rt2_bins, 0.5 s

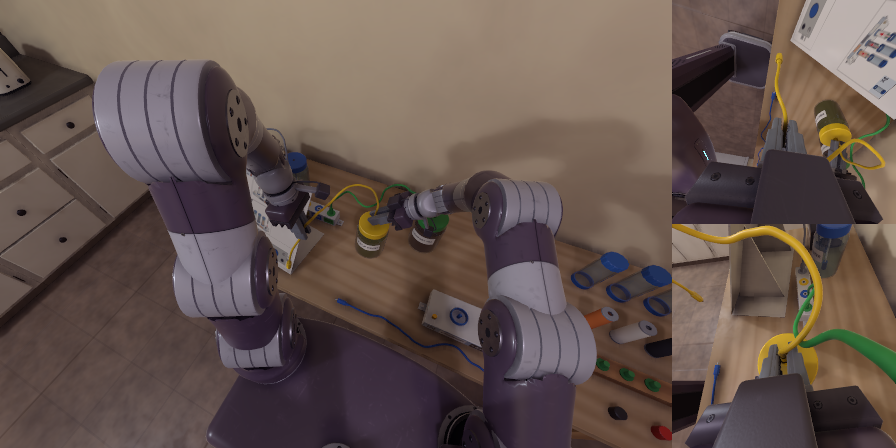R 497 136 178, -6 73 -68, 99 10 2, 13. L 306 260 283, 2 -23 -97, 100 7 0, 9. Base. Camera 9 33 828, 53 25 -81, 42 -91 0

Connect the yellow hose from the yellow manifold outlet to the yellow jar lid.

0 131 127 127 130 132 125 254 128 128 128 128 128 128 236 128 128 128
